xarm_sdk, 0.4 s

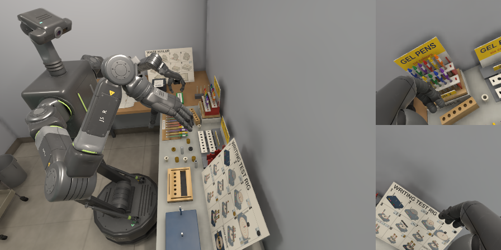R 459 -312 526, 0 0 -100, 100 0 0, 96, tips 15 -12 123, 21 106 124, 4 106 125, -13 107 122, -28 104 102. L 460 270 284, 3 -7 -100, -96 -27 -1, 42, tips 15 -19 124, 24 -76 125, 6 -76 125, -10 -40 66, -21 -39 60. Base. Camera 512 -766 928, 0 74 -67, 100 -4 -4
right.set_servo_cartesian([459.4, -312.2, 526.2, -179.9, -0.1, 89.9])
right.set_gripper_position(850)
right.move_thumb(14.9, -12.0, 123.1)
right.move_index(21.1, 105.6, 124.2)
right.move_middle(3.9, 106.3, 125.3)
right.move_ring(-12.6, 106.7, 121.6)
right.move_little(-28.1, 104.4, 102.2)
left.set_servo_cartesian([460.1, 269.7, 284.0, -179.5, -4.4, -74.5])
left.set_gripper_position(373)
left.move_thumb(15.3, -18.6, 124.0)
left.move_index(23.8, -75.6, 125.2)
left.move_middle(5.8, -75.8, 125.3)
left.move_ring(-10.0, -39.8, 65.7)
left.move_little(-21.4, -38.6, 59.6)
base.move(0.0, 0.0, 0.0)

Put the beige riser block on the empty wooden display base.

right.set_servo_cartesian([460.4, -312.6, 525.7, -179.8, -0.1, 89.9])
left.set_servo_cartesian([460.8, 269.3, 283.7, -179.4, -4.4, -74.5])
left.move_index(23.9, -75.6, 125.2)
left.move_middle(5.8, -75.7, 125.3)
left.move_ring(-10.1, -39.9, 65.5)
left.move_little(-21.1, -38.5, 59.6)
base.move(84.5, 46.5, -10.4)
